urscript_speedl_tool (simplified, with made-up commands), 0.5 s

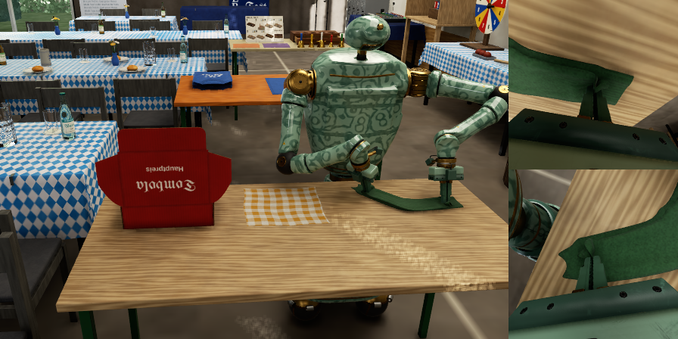R 435 784 1616, 32 90 28, 66 0 -75, 3. L 701 784 1523, 3 95 -31, 99 0 12, 4. Base. Camera 1582, 0 40 92, 100 0 0

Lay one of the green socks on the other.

right: speedl(in_tool([-0.003, -0.027, 0.004, 0.00, -0.02, 0.00]), a=5)
right: rq_move(144)
left: speedl(in_tool([0.000, 0.028, 0.004, 0.00, 0.00, -0.01]), a=5)
left: rq_move(142)
set_base([0.000, 0.000, 0.000])
